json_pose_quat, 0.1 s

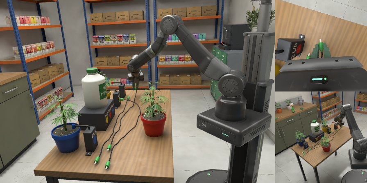R 216 -654 57, -13 -32 -94, -93 36 0, 14. Base. Camera 985 547 513, -52 -79 -32, -82 56 -5
{"arm": {"position": [0.216, -0.654, 0.057], "rotation": [0.143, 0.557, -0.812, 0.096], "gripper": 0.014}, "base": [0.000, 0.000, 0.000]}

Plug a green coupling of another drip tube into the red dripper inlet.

{"arm": {"position": [0.210, -0.641, 0.071], "rotation": [0.129, 0.662, -0.730, 0.114], "gripper": 0.000}}
